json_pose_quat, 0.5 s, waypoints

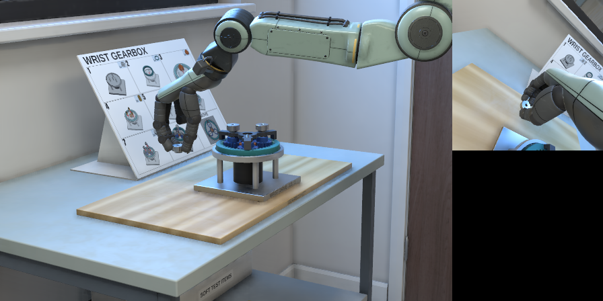R 588 205 104, 2 0 -100, 100 8 2, 16, tips 20 39 149, 31 75 150, 8 75 150, -13 50 69. Camera -422 1288 451, 62 -75 -24, -78 -63 -2
{"arm": {"position": [0.588, 0.205, 0.104], "rotation": [0.010, 0.679, 0.734, 0.006], "gripper": 0.016, "thumb": [0.020, 0.039, 0.149], "index": [0.031, 0.075, 0.150], "middle": [0.008, 0.075, 0.150], "ring": [-0.013, 0.050, 0.069]}}

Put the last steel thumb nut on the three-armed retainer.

{"arm": {"position": [0.565, 0.195, 0.139], "rotation": [0.008, 0.486, 0.874, 0.009], "gripper": 0.002, "thumb": [0.021, 0.055, 0.144], "index": [0.030, 0.068, 0.148], "middle": [0.008, 0.066, 0.147], "ring": [-0.013, 0.051, 0.068]}}
